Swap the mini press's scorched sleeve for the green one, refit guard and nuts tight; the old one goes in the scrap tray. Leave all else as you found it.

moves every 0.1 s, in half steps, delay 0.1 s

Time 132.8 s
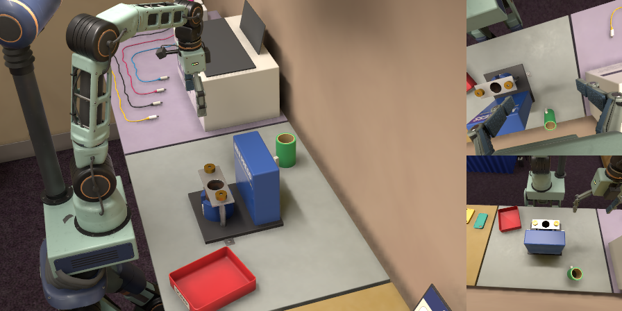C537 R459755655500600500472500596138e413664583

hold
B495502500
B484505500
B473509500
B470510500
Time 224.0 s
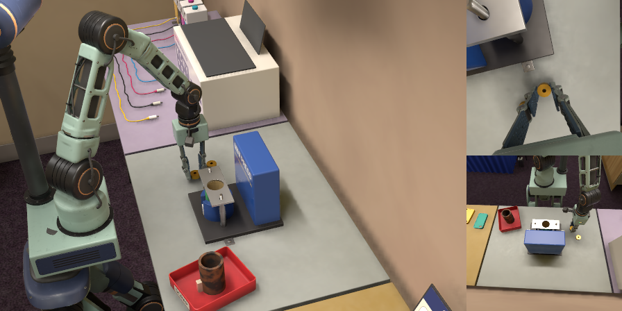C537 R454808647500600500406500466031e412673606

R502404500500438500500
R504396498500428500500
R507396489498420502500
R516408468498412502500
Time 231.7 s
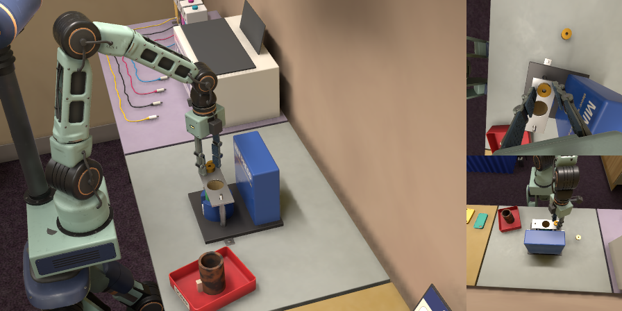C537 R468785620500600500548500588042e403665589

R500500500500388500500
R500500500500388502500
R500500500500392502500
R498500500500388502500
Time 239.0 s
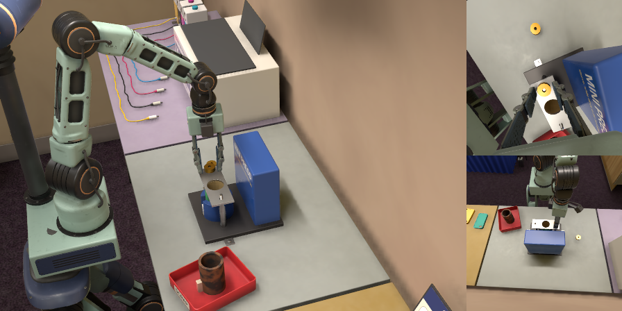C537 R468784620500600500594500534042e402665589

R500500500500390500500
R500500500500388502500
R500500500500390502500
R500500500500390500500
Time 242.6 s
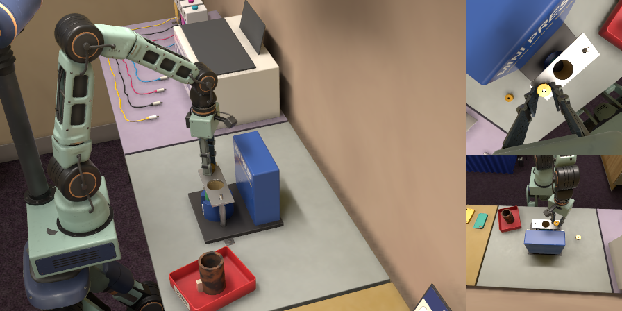C537 R468785620500600500457500410031e405665585

R500500498498612498500
R500500498498610500500
R500500498500610500500
R500500496500612500500e495500511
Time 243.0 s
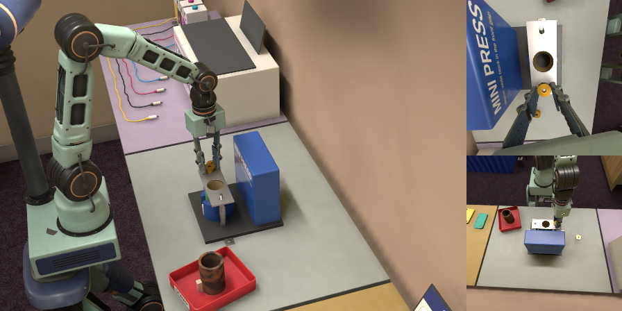C537 R468785621500600500404500472031e404665585

R500500496498610500500
R500500496498610500500
R500500496498610500500
R500500496498610500500
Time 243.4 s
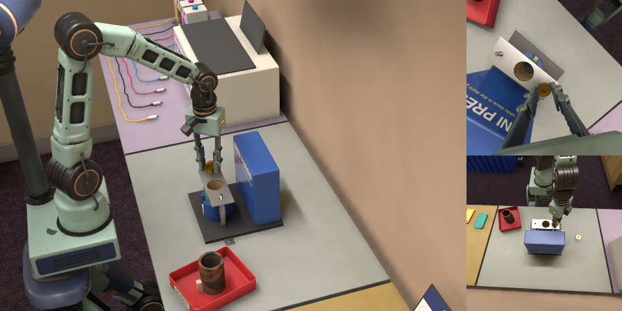C537 R468785620500600501420499560031e404665587

R498500496498612500500
R498500498498612500500
R498500498498612500500
R498500498498610500500
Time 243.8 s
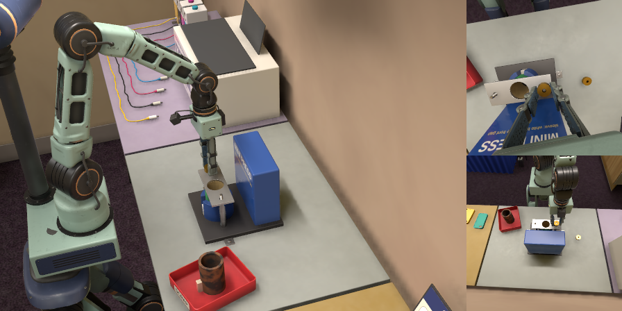C537 R468785620500600501482499598031e403665588

R498500498498610500500
R498500498498610500500
R498500498498610500500
R498498500498610500500
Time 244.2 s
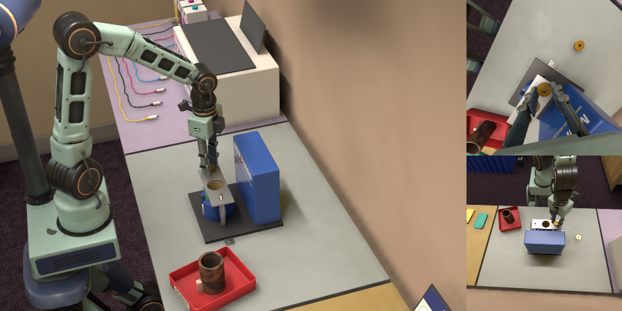C537 R468785620500600501560499580031e402665588

R498498500498610500500
R500498500498610500500
R500498500498612500500
R500498500498610500500
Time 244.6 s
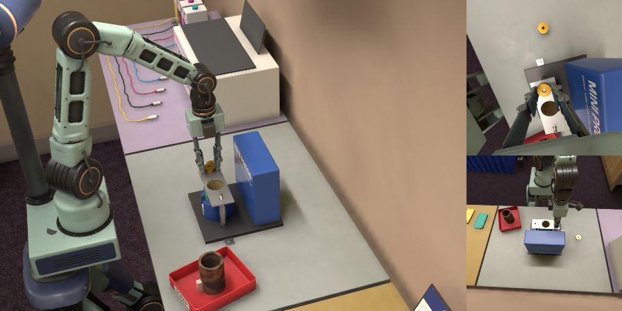C537 R468785620501600501600499498031e402665589

R500498500498612500500e496502517
R502498500498610500500
R502498500500602500500
R502498500500564500500
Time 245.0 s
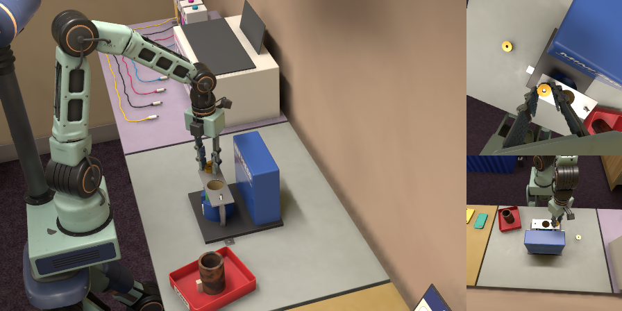C537 R468785620500600500571500430031e401666592

R502498500500524500500
hold
hold
R502498500500502500510
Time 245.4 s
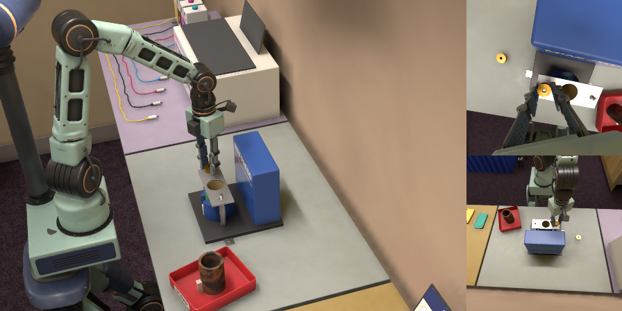C537 R468785620500600500568500427031e401666592

hold
hold
hold
R500500500500492500500
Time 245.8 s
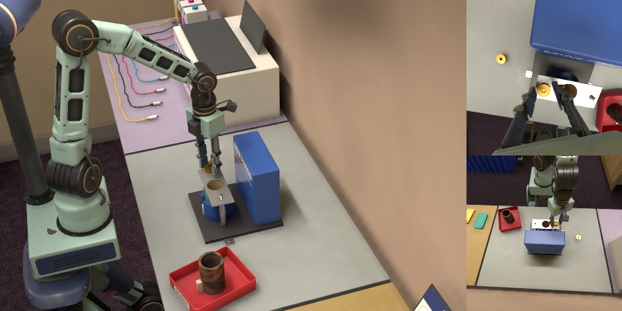C537 R468785620500600500568500427042e401666592

R500500500500454500500
R500500500500414500500
R498500500500394502500
R498500500500392502500
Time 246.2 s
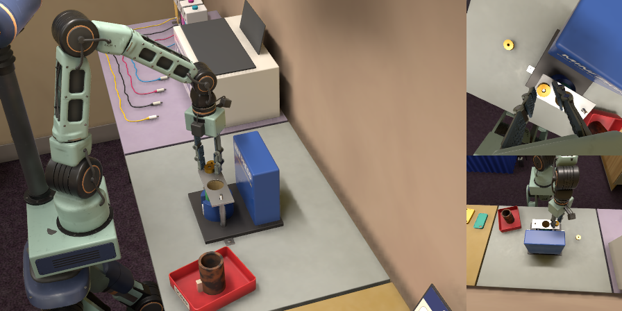C537 R468785620500600500596500471042e402665591

R500500500500390500500
R500500500500398500500
R500500500500436502500
hold
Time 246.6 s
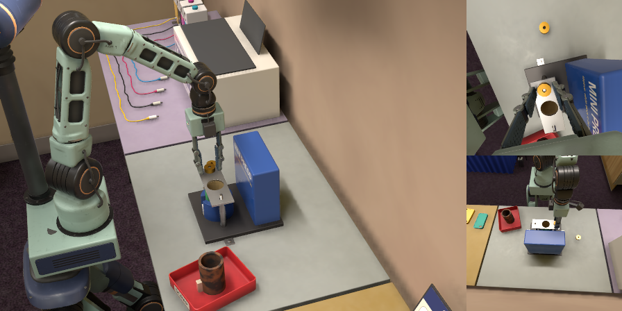C537 R468785620500600500592500540042e402665590

hold
R500500500500500500460
hold
hold
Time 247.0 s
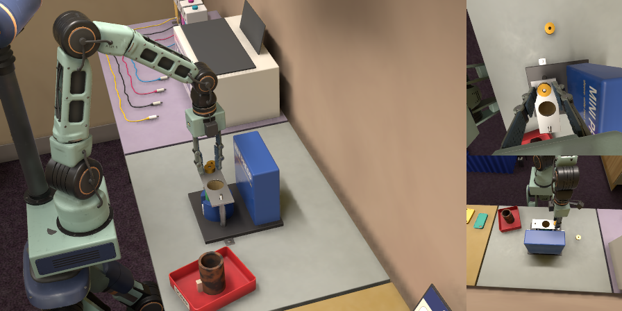C537 R468785620500600500592500540033e402665590

hold
hold
hold
R500500500500508500500
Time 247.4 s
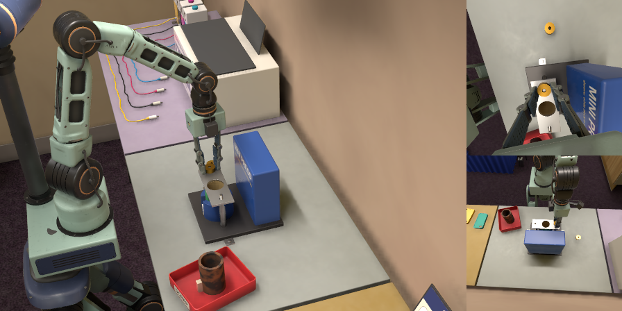C537 R468785620500600500592500540031e402665590

R500500500500546498500
R500500500500590498500
R500500500500610498500
R500500500500616498500
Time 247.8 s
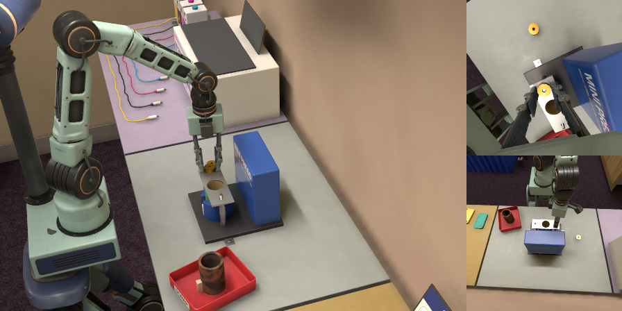C537 R468785620500600500599500489032e402665590

R500500500500614500500
R502500500500608498500e493502513
R502502500500570498500
hold
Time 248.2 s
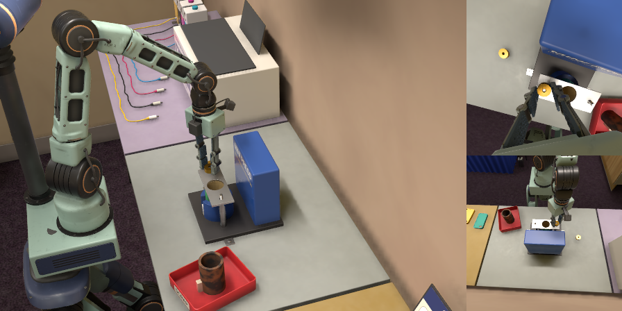C537 R468785620500600500569500428031e401666592

hold
hold
R502500498500504500516
hold
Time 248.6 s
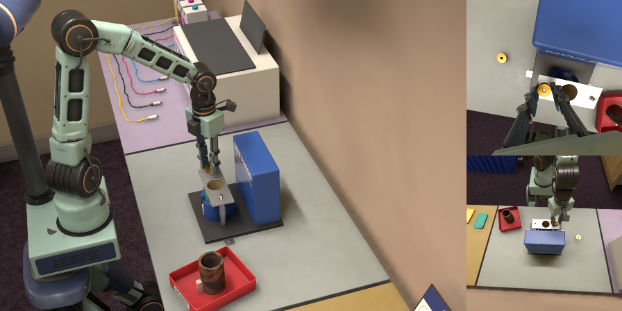C537 R468785620500600500568500427038e401666592

hold
hold
R498488500
R498466500500496500500
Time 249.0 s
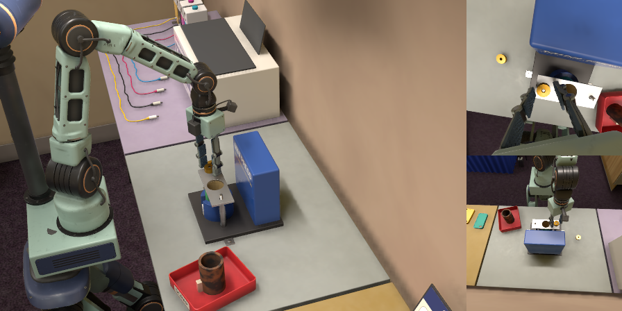C537 R468783620500600500568500427047e400665591

R500458516500470500500
R499472546500430502500
R498486571498400502500
R495496579500392500500
